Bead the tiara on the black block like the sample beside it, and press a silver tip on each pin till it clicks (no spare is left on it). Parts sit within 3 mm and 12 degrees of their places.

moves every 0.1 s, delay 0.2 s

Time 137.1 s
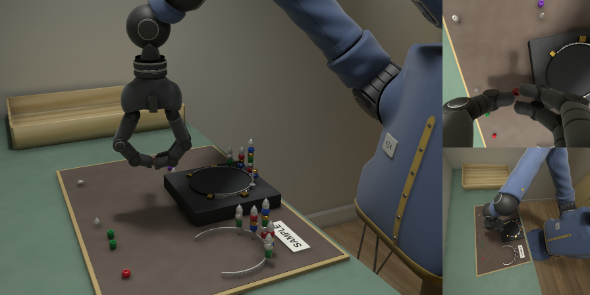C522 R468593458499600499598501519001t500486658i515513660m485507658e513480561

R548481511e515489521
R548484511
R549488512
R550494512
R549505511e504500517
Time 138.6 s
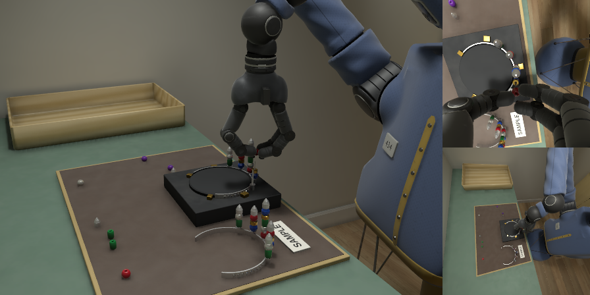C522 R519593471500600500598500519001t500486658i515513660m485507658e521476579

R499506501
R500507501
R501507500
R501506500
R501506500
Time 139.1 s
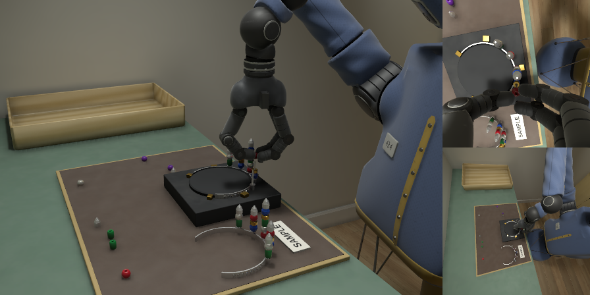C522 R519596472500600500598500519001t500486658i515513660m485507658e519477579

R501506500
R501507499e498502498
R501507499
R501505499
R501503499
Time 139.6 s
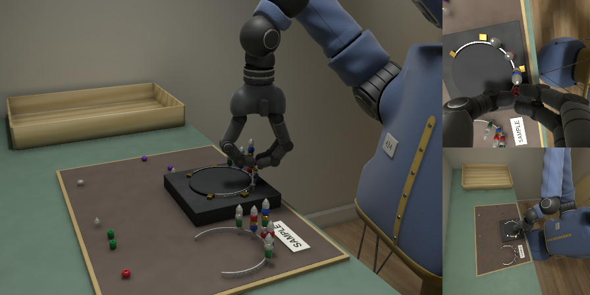C522 R519599472500600500598500519001t500486658i515513660m485507658e518479578

hold
hold
hold
Rt500502499i500497499
R501500499t500501500i500499500
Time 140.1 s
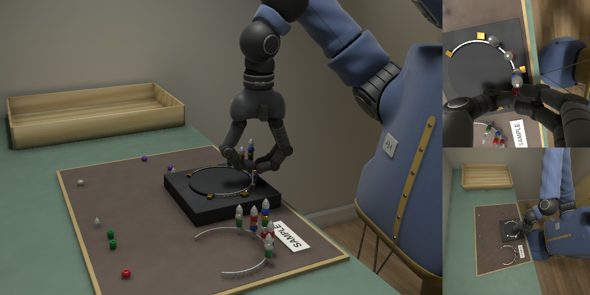C522 R519601472500600500598500519001t500486658i515513660m485507658e517479578

R501499499t500498500i500502500m500502500
R501496500t500497500i500503500m500503500
R501488500t500496499i500504499m500505500
R501479500t500495500i500505500m500508501
R499465500i500503500m500508501
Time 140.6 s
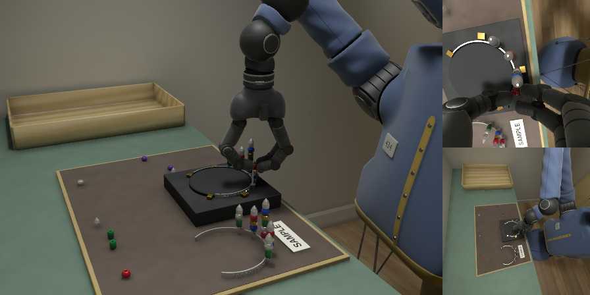C522 R519601472500600500598500519005t500484659i515515660m485509658e517479578

R496454502m500506501e524483512
R491448505500499500500m500503501e528481514
R485449509501498500500e526483514
R476456515501498500500e522488514
R468464519e518491513
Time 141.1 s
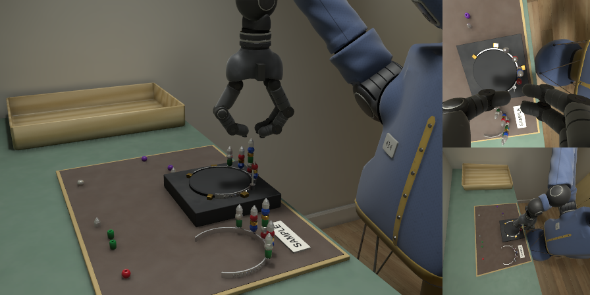C522 R516579474500600499598500520016t500479659i515519660m485518660e527472583

R461477523501499500500m500501500e511496513
R456490526501498501500e503501511
R456506526501498501500e495507511
R458518525e489511510
R462530523501499501500e483515510
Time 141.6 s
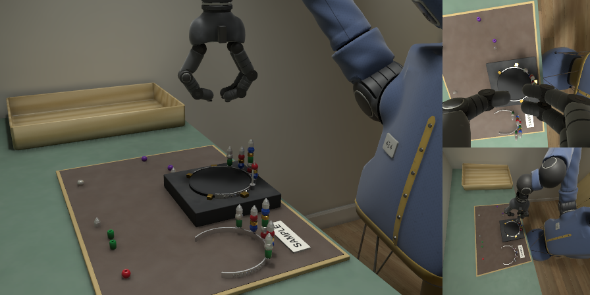C522 R496567485501600499597500524017t500479659i515519660m485519660e534469591

R467537520501498501500e480518510
R473544516500498501500e477522508
R479548513500498501500e476524508
R484551510e475525506
R489551507500499501500e475524504
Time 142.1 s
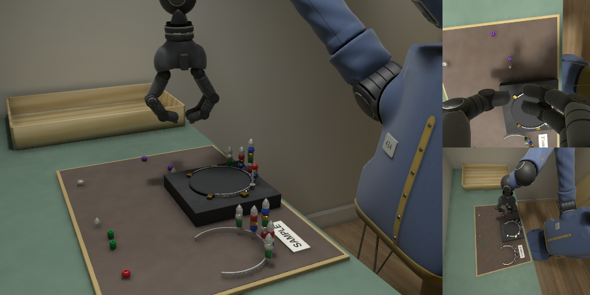C522 R478585496501600499596499526017t500479659i515519660m485519660e526477595

R493547504500498501500
R497539502
R500526500500499501500
R501515500
R501506500
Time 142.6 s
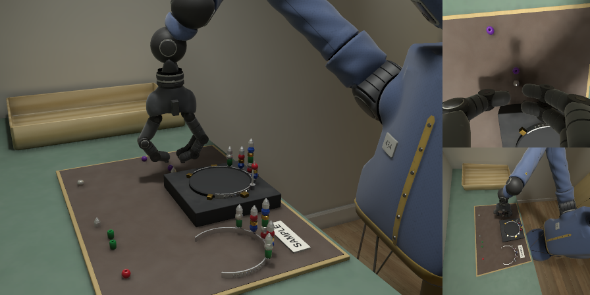C522 R473609499501600500596499529017t500479659i515519660m485519660e514488597

hold
R501499499
hold
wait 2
R501506500
R501513500t500505500i500496500m500496500
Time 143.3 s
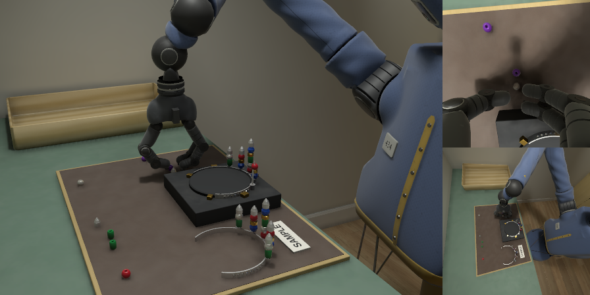C522 R473612499500600500596500529017t500479659i515519660m485519660e512490597

R501513500i500495500m500495500e495506499
R501507499t500505500i500495500m500495500
Rt500504500i500495500m500495500
Rt500503500i500495500m500495500
Rt500501500i500498500m500495500
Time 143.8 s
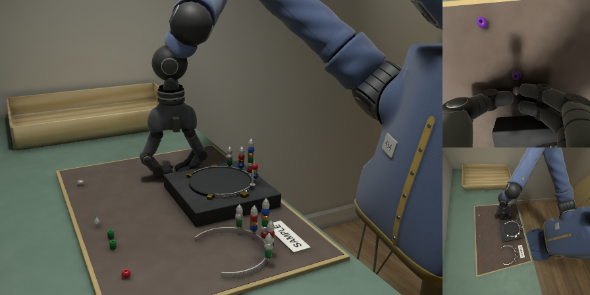C522 R473617499500600500596500529008t500484659i515514660m485515660e510492596

Rt500498499i500500499m500495500
Rt500502498i500497498m500500499
Rt500506497i500495497m500498498
R501497499t500509495i500492496m500496496
R502490499t500510495i500491496m500495497
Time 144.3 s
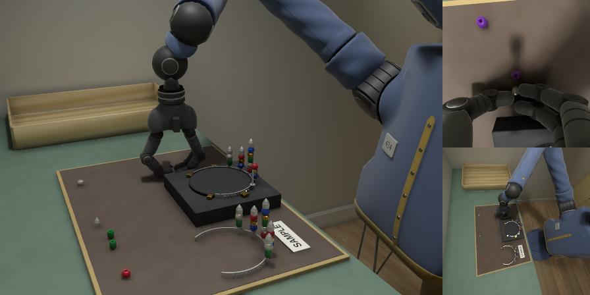C522 R473617499500600500596500529003t500485658i515512660m485509659e510492596

R504481497i500490495m500496498
R511469493i500489495
R519460488500501500500t500509494i500488494m500498500e516481497
R526457484e519479495
R530459482501502500500e518480493
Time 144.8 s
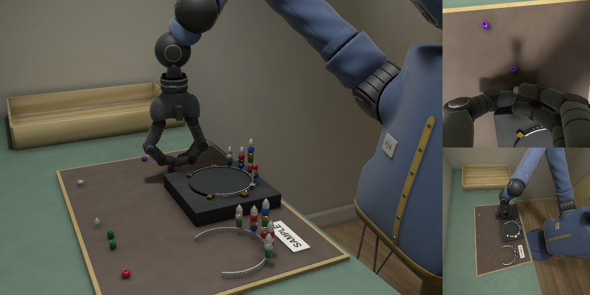C522 R476608498500600500596500529000t500487659i515513661m485504656e513489597

R533463480501502500500e516482492
R535465478500502500500e515483491
R537467477500502499500e514484491
R538470476500502499500e513486489
R540476474500502499500e510488487
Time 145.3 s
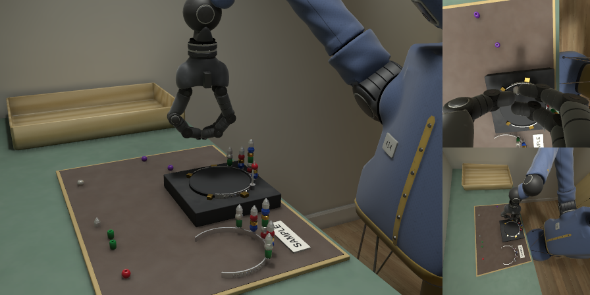C522 R492588488499600500597501526000t500487659i515513661m485503656e523478593

R542483474500502499500e507490486
R543497474500502499500
R539511476500502499500t500510495i500487494m500499500
R528524483500502499500
R515530490499502499500
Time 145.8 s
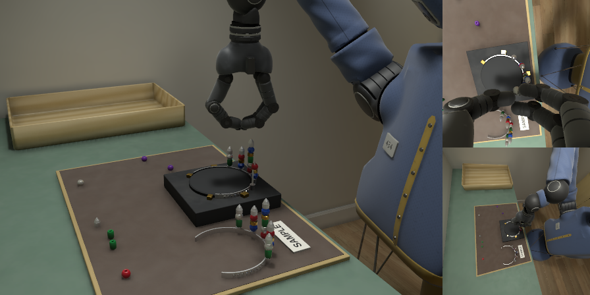C522 R513580475499600500598501522000t500487659i515513661m485503656e529471585

R507526496e485511496
R503516498t500509494i500486493e491507498
R502506499
R501502499500501500500
hold
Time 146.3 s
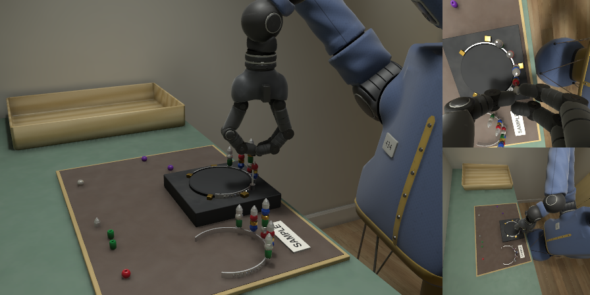C522 R519592471500600500598500520000t500488660i515513662m485502657e522474579

R501499499
Rt500511493i500485491m500498499
R500501501t500513491i500483490m500496498
R499503501i500482490
R499504501t500514491i500481490m500496498
R500504500i500481489
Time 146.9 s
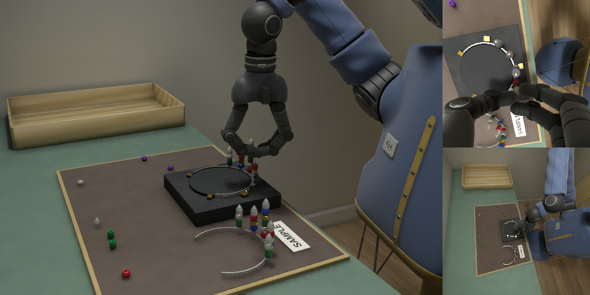C522 R519593471500600500598500519000t500488660i515513662m485501656e522475579

R501504500
R501505499
R501505499
R501505499
R501505500
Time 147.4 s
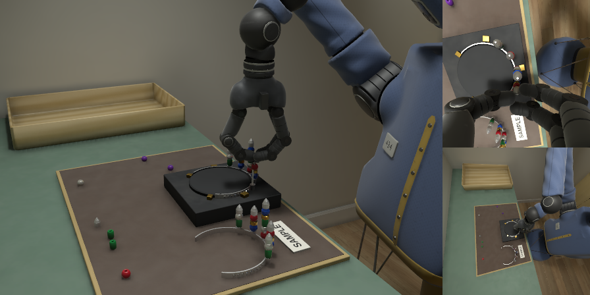C522 R518596472500600500598500519000t500488660i515513662m485501656e520476579

R501507500
R501508500
R501507500
hold
Rt500515490i500482491m500496498
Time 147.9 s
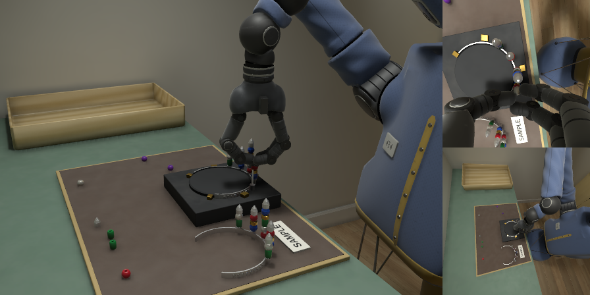C522 R518598472500600500598500519000t500488659i515514662m485501656e519477578

hold
R502506500
R502505500t500511494i500486495m500498499
R502501500t500503499i500496499m500499500
R501498500t500499500i500501500m500501500
R501497500t500497500i500502500m500503500
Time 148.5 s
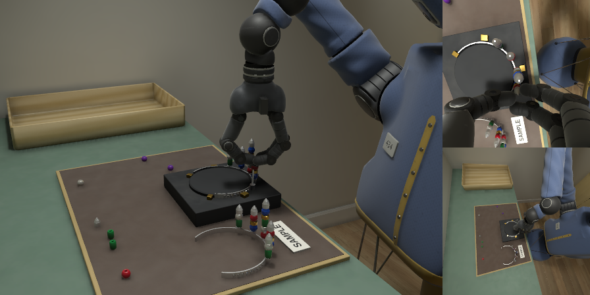C522 R518598472500600500598500519000t500488659i515514661m485500656e519478578

R501495499t500496500i500504500m500504500
R501488499t500495500i500505500m500506501e507495504
R498479497t500494499i500505499m500514502e511491503
R488471489500501500500i500502499m500513503e511490496
R475469480500503500500i500500499m500510502
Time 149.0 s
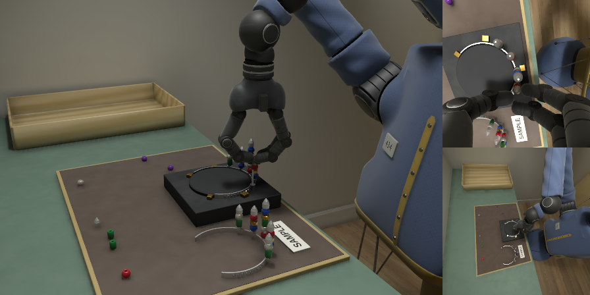C522 R518596472500600500598500519003t500485659i515517662m485503656e520477579

R465480472500506500500t500499500
R458491467500507500500m500503501
R455502465500508501500e488505461
R456506466500508501500e488506460
R457510467500508501500
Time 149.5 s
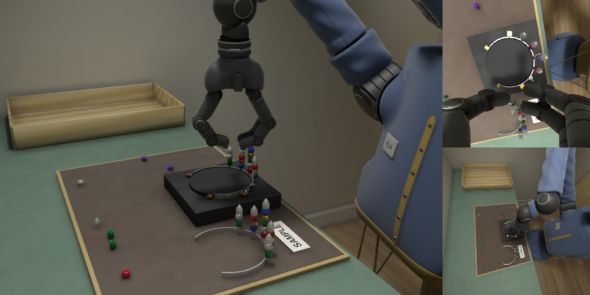C522 R507584463501600500599499513017t500479658i515520661m485518659e521474570

R457514467500507501500
R457517467500507502500
R458519467500508502500e484518460
R459521468499508502500e484521461
R459523468499508501500e483524461
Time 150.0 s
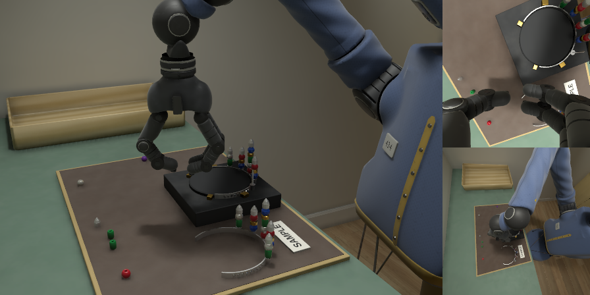C522 R483589445501600500600499500017t500479658i515519660m485519660e514480548

R460526470500508501500
R463529472500508502500
R471530476499507502500
R478527483499506502500
R487521490500504501500
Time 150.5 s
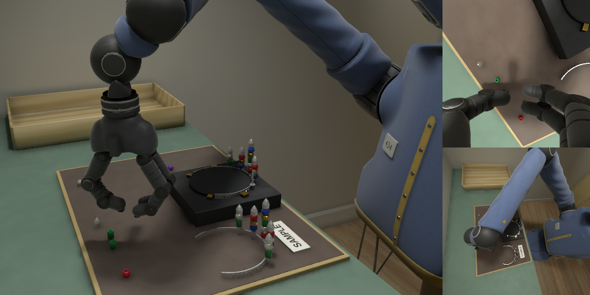C522 R459603428501600501599499484017t500479658i515519660m485519660e506492527

R496514495500503501500
R500506498
hold
R501499499
hold
